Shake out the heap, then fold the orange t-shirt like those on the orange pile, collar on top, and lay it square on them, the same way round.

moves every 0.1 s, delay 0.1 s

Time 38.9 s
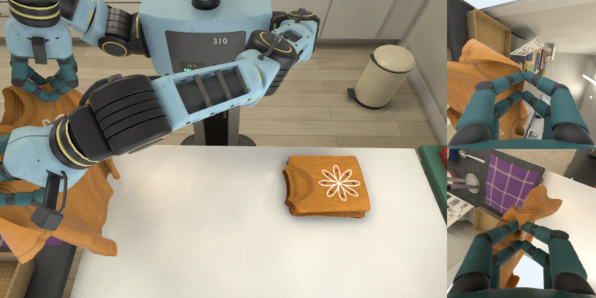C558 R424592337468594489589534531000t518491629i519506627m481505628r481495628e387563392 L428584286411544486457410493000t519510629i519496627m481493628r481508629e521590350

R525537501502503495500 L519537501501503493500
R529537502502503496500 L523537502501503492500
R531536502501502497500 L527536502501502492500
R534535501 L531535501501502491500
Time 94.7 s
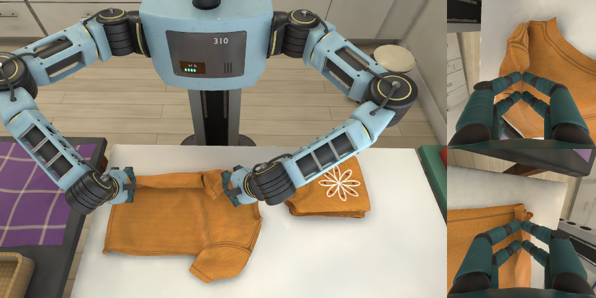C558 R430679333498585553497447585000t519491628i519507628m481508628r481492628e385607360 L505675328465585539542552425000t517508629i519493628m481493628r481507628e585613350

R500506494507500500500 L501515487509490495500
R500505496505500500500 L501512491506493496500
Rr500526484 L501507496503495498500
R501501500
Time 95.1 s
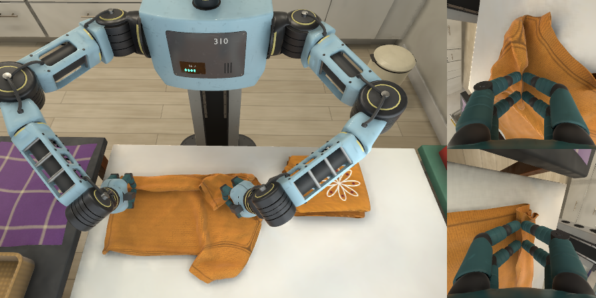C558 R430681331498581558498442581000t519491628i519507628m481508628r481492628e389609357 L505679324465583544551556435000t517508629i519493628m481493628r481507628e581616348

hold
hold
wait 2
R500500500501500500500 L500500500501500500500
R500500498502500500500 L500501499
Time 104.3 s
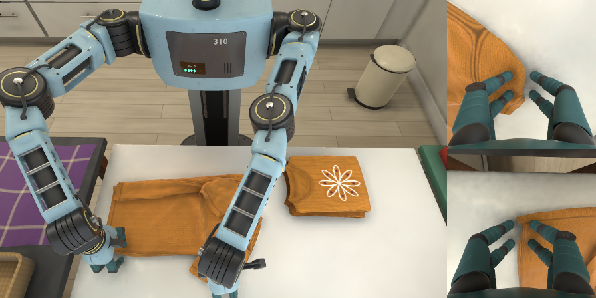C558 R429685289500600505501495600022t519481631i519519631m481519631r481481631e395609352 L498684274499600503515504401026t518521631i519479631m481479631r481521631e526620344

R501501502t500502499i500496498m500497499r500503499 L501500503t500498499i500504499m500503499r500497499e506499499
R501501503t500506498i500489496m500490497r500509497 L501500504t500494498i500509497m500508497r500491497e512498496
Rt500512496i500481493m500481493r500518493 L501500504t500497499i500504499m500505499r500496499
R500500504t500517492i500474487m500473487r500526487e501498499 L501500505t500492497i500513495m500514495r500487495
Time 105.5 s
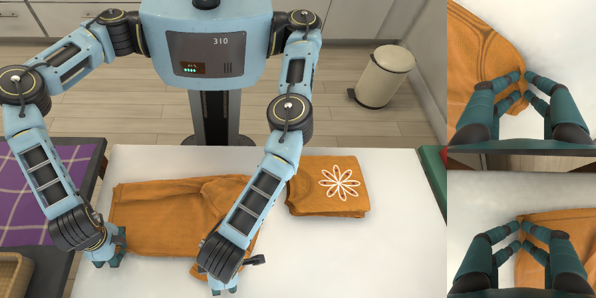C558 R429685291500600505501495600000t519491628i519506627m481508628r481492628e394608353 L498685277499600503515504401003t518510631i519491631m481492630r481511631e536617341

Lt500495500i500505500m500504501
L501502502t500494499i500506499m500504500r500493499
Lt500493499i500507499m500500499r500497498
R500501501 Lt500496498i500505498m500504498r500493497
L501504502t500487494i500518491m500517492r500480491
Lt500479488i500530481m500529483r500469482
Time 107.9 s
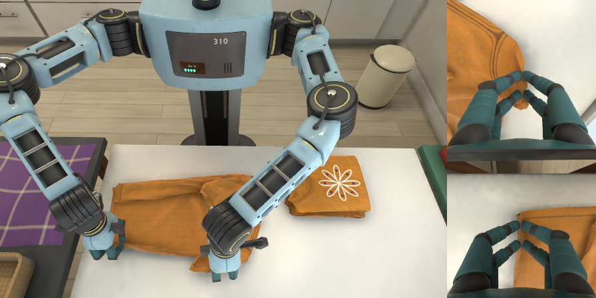C558 R429680294500600494501506600000t519491629i519506627m481507628r481491628e387604358 L498676281494599490513491401000t518508632i519493632m481494631r481509632e554608340

hold
hold
hold
R501499502499500501500 L500499502
R501498503498500501500 L501497505499501500500
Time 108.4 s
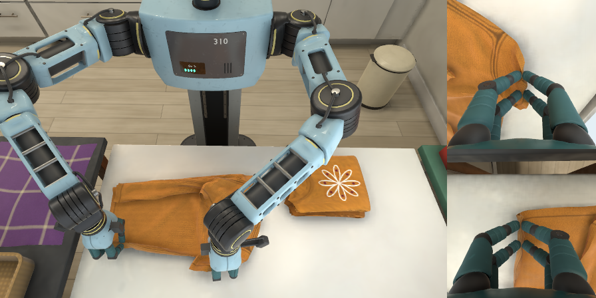C558 R429680294500600494501506600000t519491629i519506627m481507628r481491628e387604358 L498675281493599490514491401000t518508632i519493632m481494631r481509632e555607340

R501496505497500500500 L501493509498501500500
R500494507496500500500 L502488514496503500500
R500492509495500500500 L502485518495504500500
R500491511494501500500 L501483522494505499500
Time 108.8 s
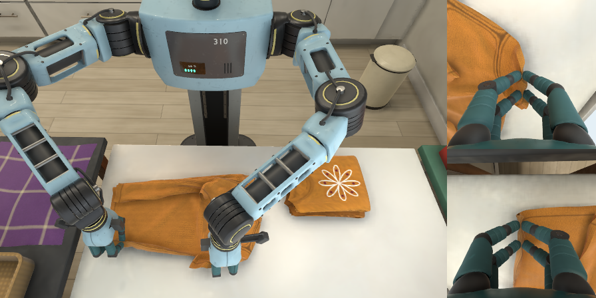C558 R429679295500599490501510599000t519491629i519506627m481507628r481491628e385603360 L498673283493599487511488401000t518508632i519493632m481494631r481509632e559604341

R501490512493501500500 L501483525494505499500
R500491514493501500500 L501485526493505500500
R500492514492501500500 L502487527494505500500
R501495514492501500500 L502490527494505500500
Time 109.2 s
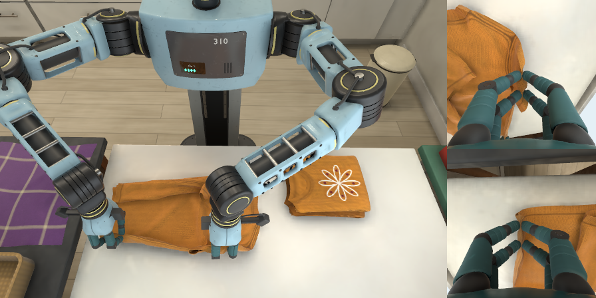C558 R429676299500598482502518598000t519491629i519506627m481507628r481491628e380601365 L498668291493598479506479402000t519508632i519493632m481494631r481509632e567599344

R501496514492500500500 L502492527494506499500
R501498515492500500500 L501496527493506499500
R501499516492500500500 L502499528493506499500
R501500516492500500500e490501513 L502502529492505499500i500535475
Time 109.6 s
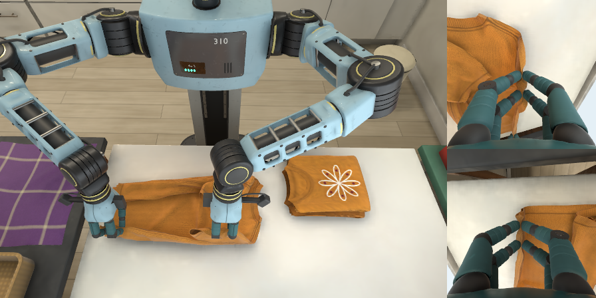C558 R429675303499596472502528596000t519491629i519506627m481507628r481491628e376602370 L498665300492596472499471404000t519508632i519493632m481494631r481509632e572596346

R501501516491500500500e490500514 L501503530492505499500
R500503516491500500500 L501505530492505499500
R501504517491500500500 L501507530492505498500
R501504517491500500500i500476485 L502509529492505498500
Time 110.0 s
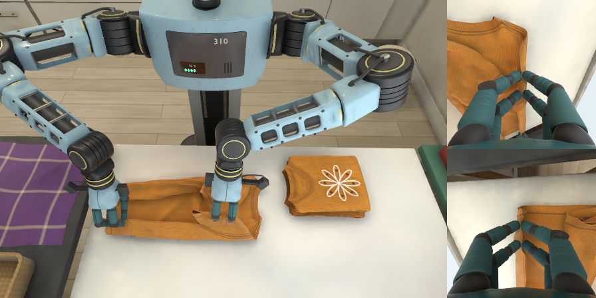C558 R429676308499593462502538593000t519491629i519506627m481507628r481491628e372602376 L499666310491592463493462408000t519508632i519493632m481494631r481509632e575595348

R501504517490500500500 L502509528491505498500e500498501
R501505516490500501500 L501511527492505499500e498499500
R501506516490500501500 L501512526492504499500
R501509515491500500500e492515512 L501515523493504499500
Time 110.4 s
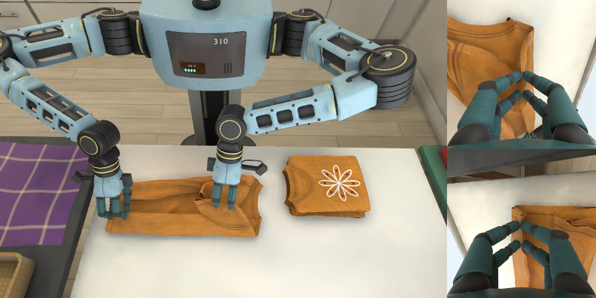C558 R430677313499588452502548588000t519491629i519506627m481507628r481491629e369605380 L499670319491588454487453413000t519508632i519493632m481494631r481509632e576594348

R501509513491500500500e493516511 L501516520494503500500
R501508511492500500500 L501514516495502500500
R501507509494500500500 L501511512496501500500
L501506508
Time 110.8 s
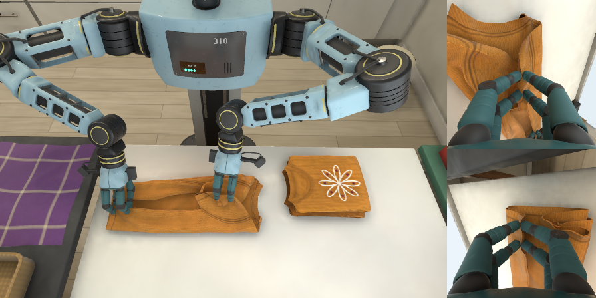C558 R430680317499582443502557582000t519491629i519506627m481507628r481491629e367610384 L499675325489585448484447417000t519508632i519493632m481494631r481509632e574597347

R501502503498500500500
hold
hold
hold
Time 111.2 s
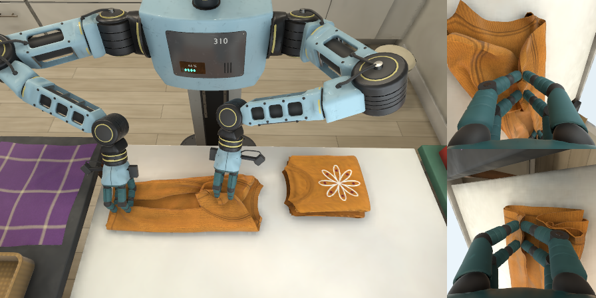C558 R430681318499581441502559581000t519491629i519506627m481507628r481491629e367611384 L499676326489584447484446418000t519508632i519493632m481494631r481509632e574597347

hold
hold
L501500500
L501501500
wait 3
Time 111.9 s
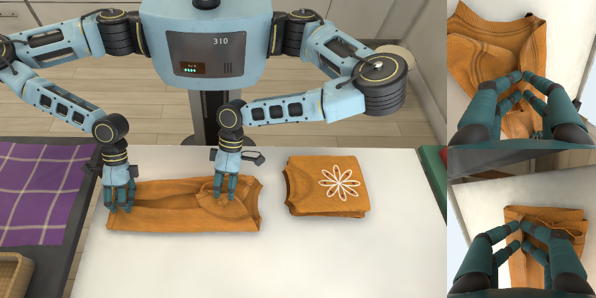C558 R430681318499581441502559581000t519491629i519506627m481507628r481491629e367611384 L500676326489584447484446417000t519508632i519493632m481494631r481509632e574597347

R500499501
hold
Rt500516492i500478487m500477486r500525485 Lt500475485i500534476m500533477r500464475
Rt500513494i500482491m500481490r500521489 L500500502t500482490i500525484m500524485r500473484
R501499502t500512495i500485492m500483491r500519491 L501501503t500495496i500507495m500506496r500490494
R501498503t500507497i500491496m500489495r500513494 L501501505t500506499i500493499m500492500r500504499
R501497505t500499500i500503501m500502500r500500499 L502501506t500505500
R501496506t500493502i500511504m500509503r500493502 L502499507t500510500i500489500m500488500r500509499
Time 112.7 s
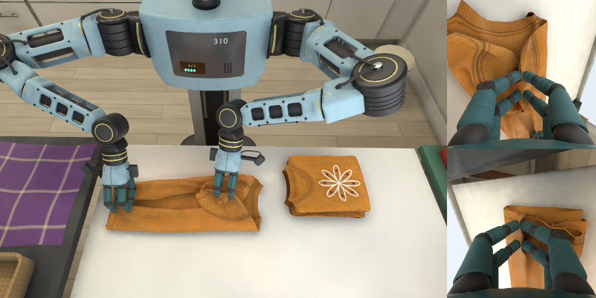C558 R430681318499581441502559581000t519490629i519506628m481507628r481491629e367611385 L500677327489584447484446417003t519510631i519491630m481491631r481510631e574598346

R500494507t500492502i500512503m500511503r500491502 L502497509t500507500m500491500
R500493509i500511503 L503494511i500495500m500495500r500505500
R500491510t500497500i500505501m500505501r500496501 L503492514t500501500
R501489510m500501500 L504490515
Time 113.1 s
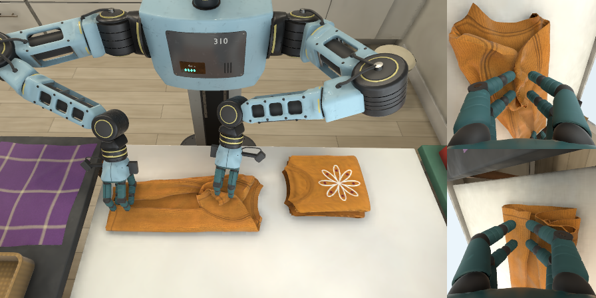C558 R430679321499581441502559581018t519483631i519517631m481517631r481484631e366611387 L500676330489584447484446418020t519518631i519482631m481482631r481518631e574597347

R501490507t500501500 L503489516e501491503
L503491511
hold
hold
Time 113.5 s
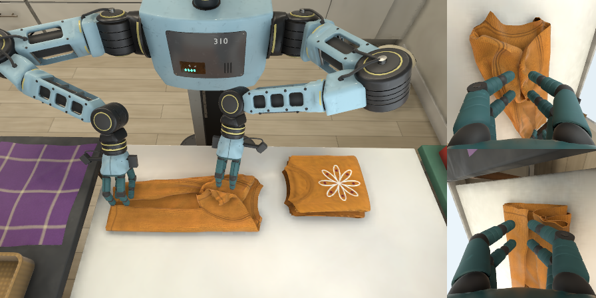C558 R430676323499581441502559581018t519483631i519517631m481517631r481483631e365611389 L501672334489584447484446418020t519518631i519482631m481482631r481518631e575595348

hold
R500499501501500500500
R500496503502500500500 L501497501502500500500
R500492504505500500500 L501493501505499500500t500501500m500499500r500501500
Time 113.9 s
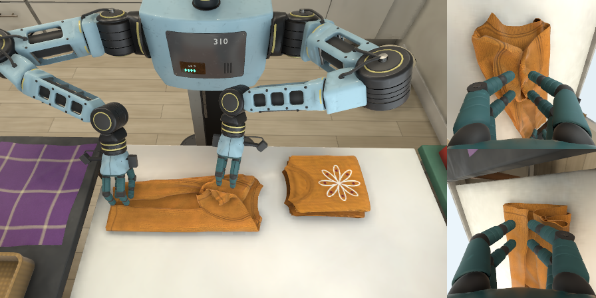C558 R430676323499581442502558581018t519483631i519517631m481517631r481483631e365611389 L501672334489584447484446417020t519518631i519482631m481482631r481518631e575594348

R500487507508500500500 L502488500510497499500
R500485509512500500500 L504483499514496499500i500499500
R500487512514500500500 L507479498517495499500
R500490513515500500500 L509476497518495500500t500501500m500499500r500501500
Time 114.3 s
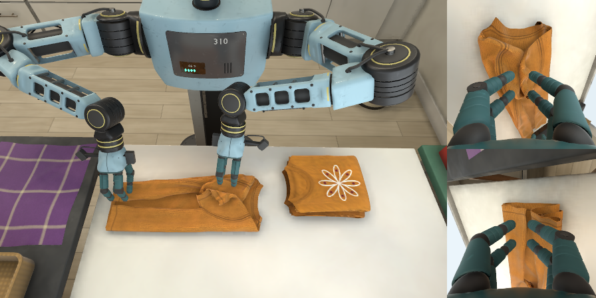C558 R429672326499588452502548588018t519483631i519517631m481517631r481483631e365609389 L502667334492591459487459410021t519519631i519481631m481481631r481519631e578592350

R500494514515500500500 L514475496519495501500
R500497515514500500500 L519474495519494502500
R501500515513500500500 L524475494519494503500
R501501514512500500500 L527477494518495503500i500499500
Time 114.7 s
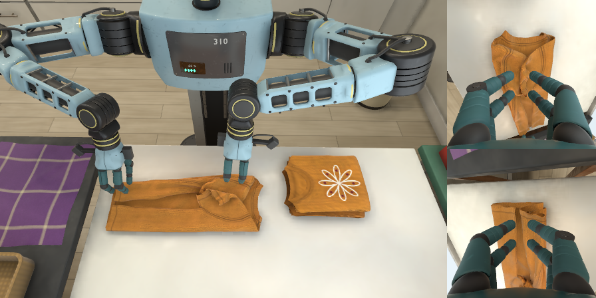C558 R429671331499594467502533594018t519483631i519517631m481517631r481483631e366607389 L508659332493598480493480402023t519520631i519481631m481480631r481520631e586592355

R501502512510500500500 L525481495515496503500
R501502509508500500500e501495496 L520485496511497502500
R500502506e500495498 L512491498
L506496499
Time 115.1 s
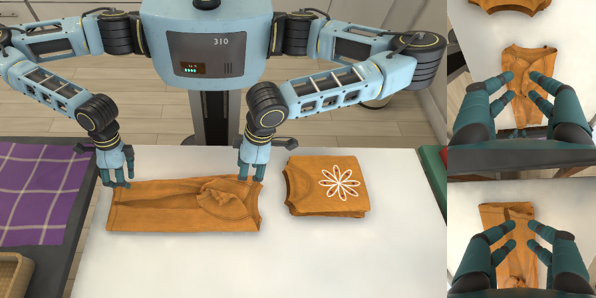C558 R430672334499597477502523597018t519483631i519517631m481517631r481483631e366606387 L515653331490599495498494400023t519520631i519480631m481480631r481520631e592593360

hold
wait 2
R501501502501499500500
R501504503502498500500
R501508505503496500500
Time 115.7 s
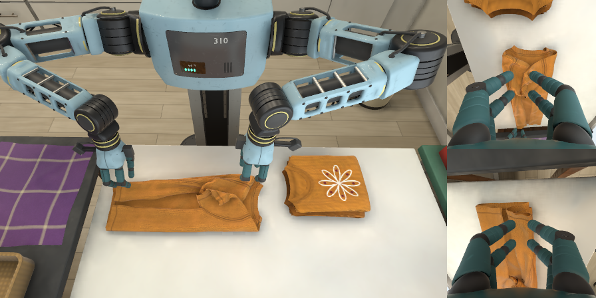C558 R430672335499598478502522598018t519483631i519517631m481517631r481483631e366606387 L516653331491599495498495400023t519520631i519480631m481480631r481520631e593593360

R501511506505495500500
R501514505506494500500
R501515504506494500500
R501515503
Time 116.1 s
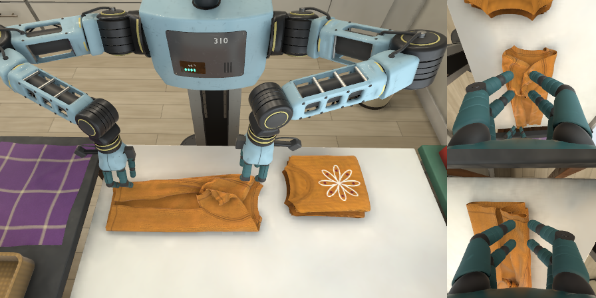C558 R430676336501599484496516599018t519483631i519517631m481517631r481483631e367606385 L516653331491599495498495400023t519520631i519480631m481480631r481520631e592593360

R501514502502498500500
R500512501
R500509501
hold
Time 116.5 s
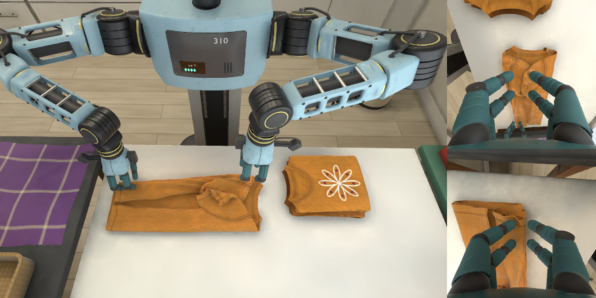C558 R430681337501599487494514599018t519483631i519517631m481517631r481483631e367607384 L516653331491599495498495400023t519520631i519480631m481480631r481520631e592593360

hold
hold
hold
R501500500t500502499i500496499m500496499r500503499
Rt500508497i500488496m500488496r500511496
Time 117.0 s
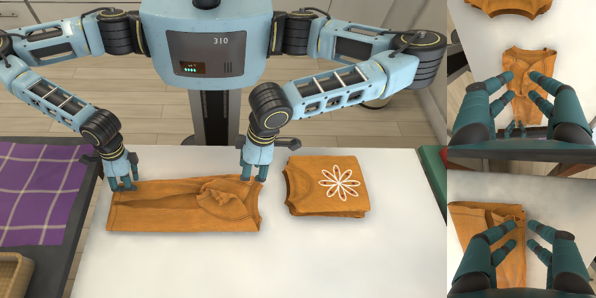C558 R430682337501599486494514599017t519484631i519517631m481517631r481483631e367607384 L516653331491599495498495400023t519520631i519480631m481480631r481520631e592593360

R500500499t500515494i500477490m500478490r500522490
R500500499t500520490i500470483m500470483r500530483
R500501499t500517491i500475484m500475484r500526484
R501501499m500475485r500525485
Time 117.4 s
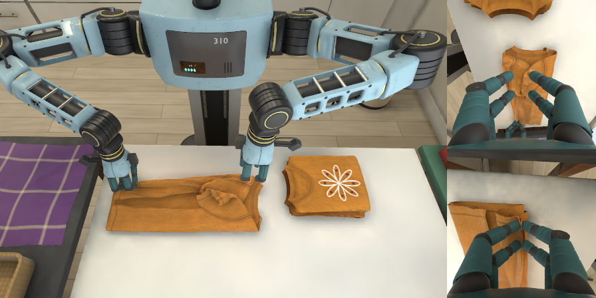C558 R430682336501599486494514599000t519491628i519507628m481507628r481492628e367607384 L516653331491599495498495400023t519520631i519480631m481480631r481520631e592593360

R501502499
hold
R500501500
hold
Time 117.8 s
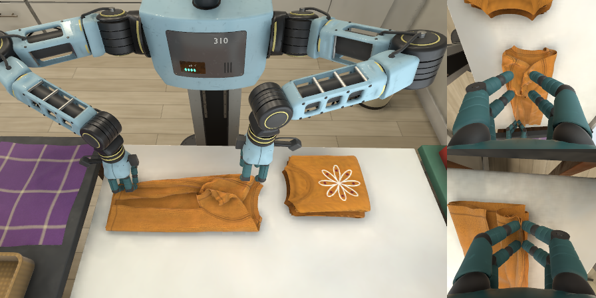C558 R430683335501599486494514599000t519491628i519507628m481507628r481492628e368607383 L516653331491599495498495400023t519520631i519480631m481480631r481520631e592593360

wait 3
R500500501
hold
hold
R500498502501500500500
R500495504502501500500
R500490506503502501500
R500487509504502501500
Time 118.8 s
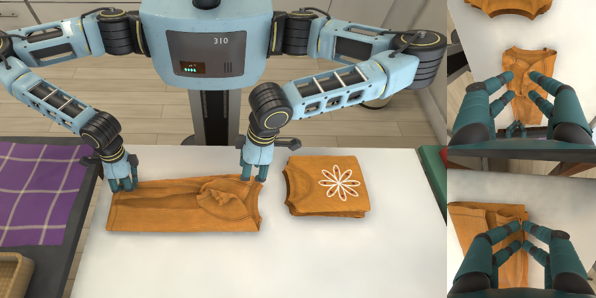C558 R430682336501599488494512599000t519491628i519507628m481507628r481492628e368607383 L516653331491599495498495400023t519520631i519480631m481480631r481520631e592593360

R500487512506502501500
R500489515507502500500
R500492517507503500500
R499494518507503500500
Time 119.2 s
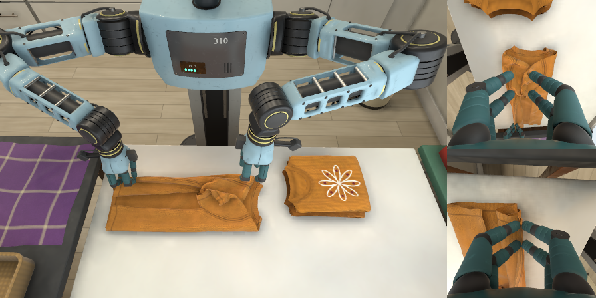C558 R430678340500600494497506600000t519491628i519507628m481507628r481492628e367607384 L516653331491599495498495400023t519520631i519480631m481480631r481520631e592593360

R499496519507503500500
R499497520507503500500
R500498521507503500500
R500499520507503500500
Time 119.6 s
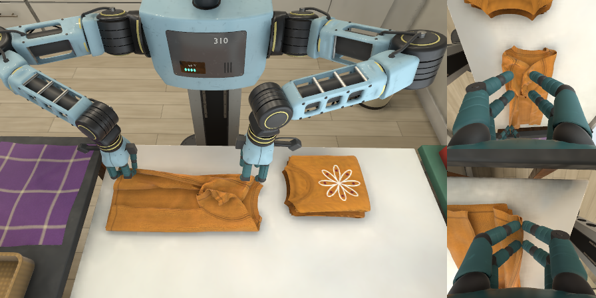C558 R429677347500600502500498600000t519491628i519507628m481507628r481492628e366607386 L516653331491599495498495400023t519520631i519480631m481480631r481520631e592593360

R500501520507502500500
R499504519506501500500
R499506518505500500500
R500507517505500500500
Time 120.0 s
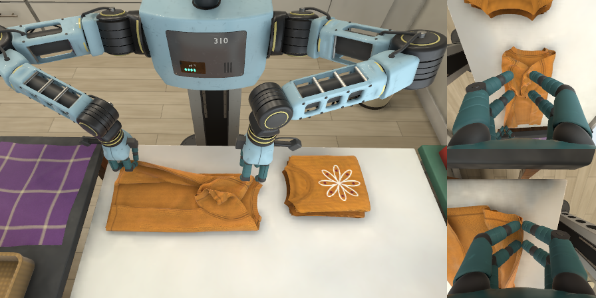C558 R429678353501600510502490600000t519491628i519507628m481507628r481492628e366608388 L516653331491599495498495400023t519520631i519480631m481480631r481520631e592593360

R500507514
R500506510503500500500m500475484
R500504506
hold
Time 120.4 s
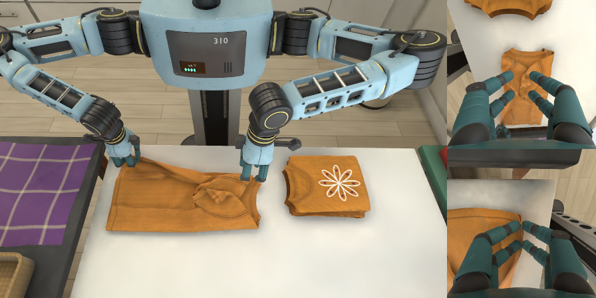C558 R429680358501599514502486599000t519491628i519507628m481507628r481492628e365609389 L516653331491599495498495400023t519520631i519480631m481480631r481520631e592593360

hold
hold
R500496499501500500500e503495496
R500493496502500500500
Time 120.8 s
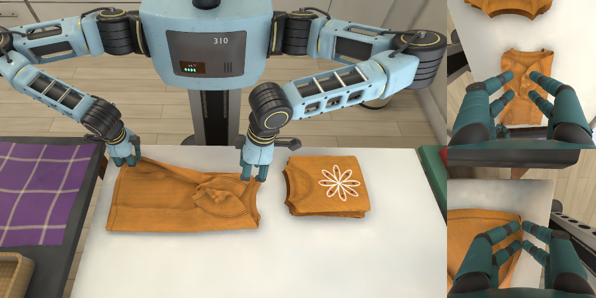C558 R429680358501599515502485599000t519491628i519507628m481507628r481492628e365609389 L516653331491599495498495400023t519520631i519480631m481480631r481520631e592593360

R499488491503500500500
R499486487504500500500
R498486483506500500500
R498488480508500500500
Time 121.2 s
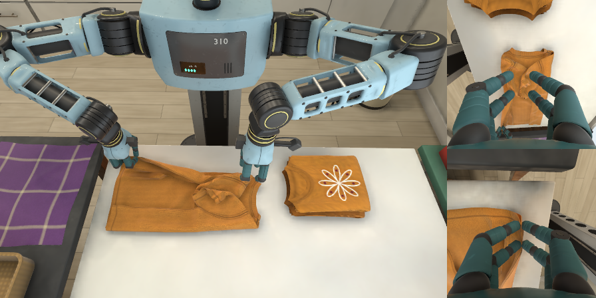C558 R429676354501598519502481598000t519491628i519507628m481507628r481492628e367606386 L516653331491599495498494400023t519520631i519480631m481480631r481520631e592593360

R498490477509500500500
R498492475510500500500
R498495474511500500500
R498498475511500500500
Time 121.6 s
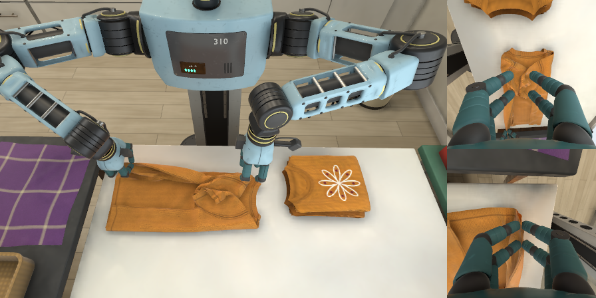C558 R428673346501595531502469595000t519491628i519507628m481507628r481492628e371604378 L516653331491599495498494400023t519520631i519480631m481480631r481520631e592593360

R499502475512500500500
R500506475512500500500
R500510475512500500500
R500513477512500500500
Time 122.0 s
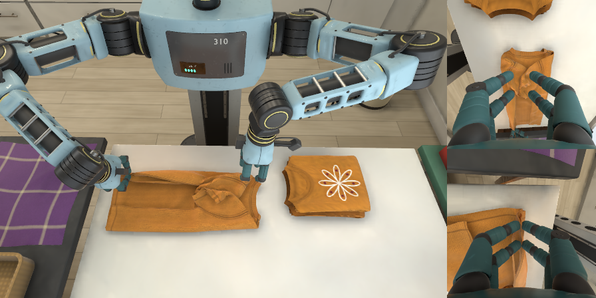C558 R427675337501589545502455589000t519491628i519507628m481507628r481492628e378604368 L516653331491599495498494400023t519520631i519480631m481480631r481520631e592593360

R501514480513500500500
R501515483513500500500
R501514488511500500500
R501511492508500500500e519508484
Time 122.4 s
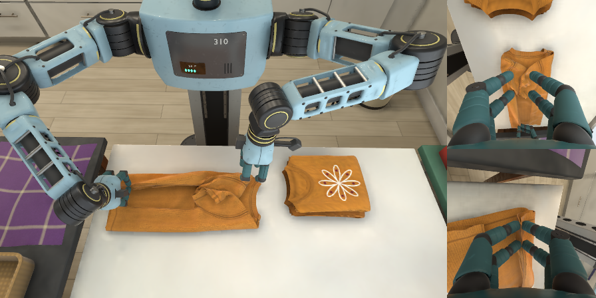C558 R427680331502581559502441581000t519491628i519507628m481507628r481492628e386609358 L516653331491599495498494400023t519520631i519480631m481480631r481520631e592593360

R501507496
R501503499
hold
hold
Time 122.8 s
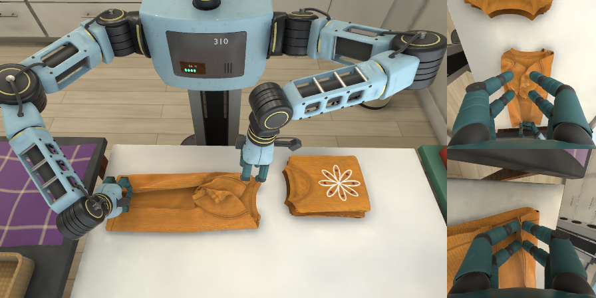C558 R428681330502579562502438579000t519491628i519507628m481507628r481492628e389609356 L516653331491599495498495400023t519520631i519480631m481480631r481520631e593593360

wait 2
R500499500t500515493i500477486m500477486r500523486
R500498499t500514494i500479488m500479488r500522488
R500497498t500509496i500485492m500485492r500516492
R500496497t500499500i500498499m500498499r500502499
R500495495t500492503i500508503m500508503r500492503
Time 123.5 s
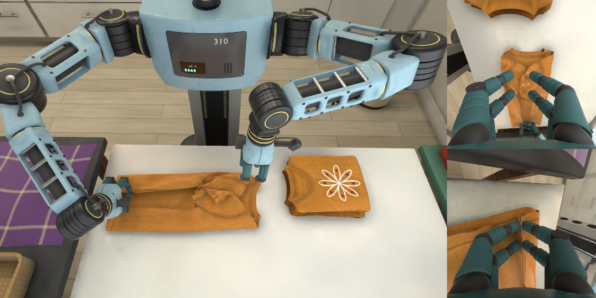C558 R428681329502579561502439579000t519491628i519508628m481508628r481492628e389609356 L516653331491599495498495400023t519520631i519480631m481480631r481520631e593593360

R499494493t500490503i500511503m500511503r500489503
R500493491t500490503i500512503m500512503r500488503
R500491490t500496501i500507501m500506501r500494501
R500488488i500502500
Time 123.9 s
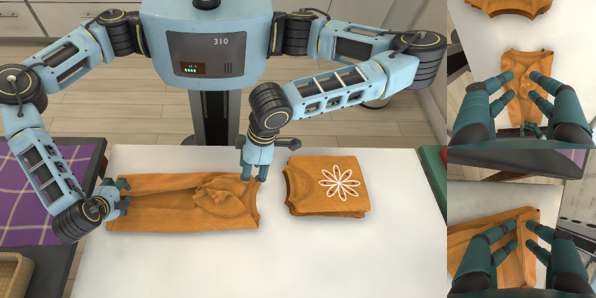C558 R427679326502579561502439579020t519481631i519517631m481518631r481482631e391609355 L516653331491599495498495400023t519520631i519480631m481480631r481520631e593593360

R500486488
R500489492r500501500
hold
hold
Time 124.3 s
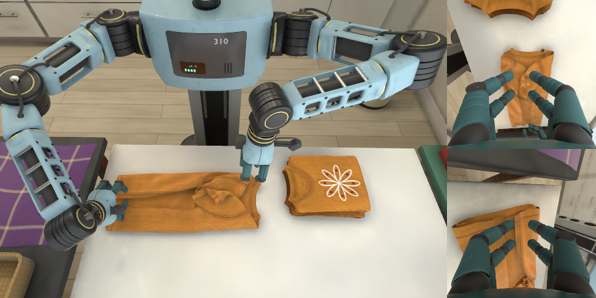C558 R427675322502579561502439579021t519481631i519518631m481518631r481482631e393608354 L516653331491599495498495400023t519520631i519480631m481480631r481520631e593593360

R500499500
hold
hold
hold
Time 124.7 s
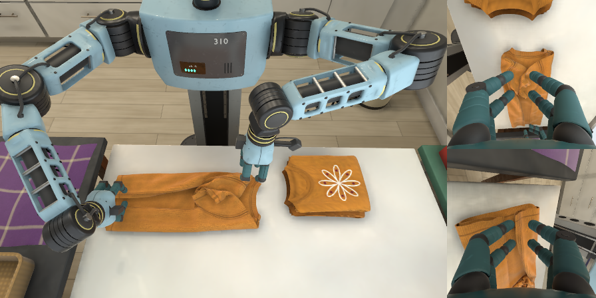C558 R427675322502579561502439579021t519481631i519518631m481518631r481482631e393608353 L516653331491599495498495400023t519520631i519480631m481480631r481520631e593593360

R501497499499497499500 L496499501500497500500
R503494497498495497500i500501500r500499500 L491498501500495499500t500501500m500499500r500501500
R505490492496491496500 L484498500500490499500
R507488489494489494500t500499500m500501500 L479498500500487499500i500499500e479489488
R508486487492486493500r500499500 L475498500500484499500
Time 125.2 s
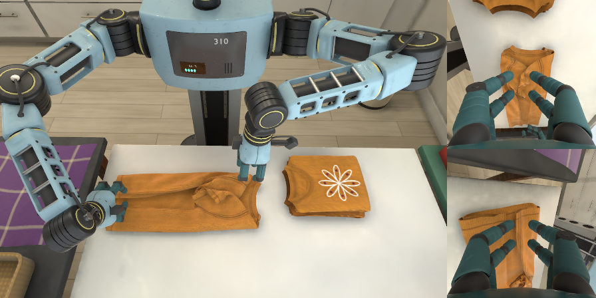C558 R428673320500581559495441580021t519481631i519519631m481518631r481482631e394607353 L512653331492600494505495400024t519521631i519480631m481480631r481520631e588591357

R509484486491485492500i500501500r500499500 L472497500499483499500m500499500r500501500
R509484486490484492500m500501500 L471497499499482499500
R510485486490484492500t500499500i500501500m500501500r500499500 L471498499499481499500t500501500i500499500
R510486486490483491500m500501500r500499500 L471499499500481499500
